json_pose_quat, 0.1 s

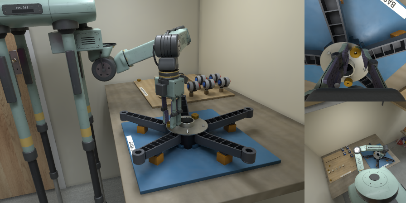R 404 -412 92, 0 0 -100, -47 89 0, 31. Base. Camera 181 -1066 419, 23 91 -35, 96 -26 -6
{"arm": {"position": [0.404, -0.412, 0.092], "rotation": [0.002, -0.240, 0.971, -0.002], "gripper": 0.031}, "base": [0.000, 0.000, 0.000]}

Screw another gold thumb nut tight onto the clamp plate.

{"arm": {"rotation": [0.002, -0.223, 0.975, -0.002], "gripper": 0.021}}
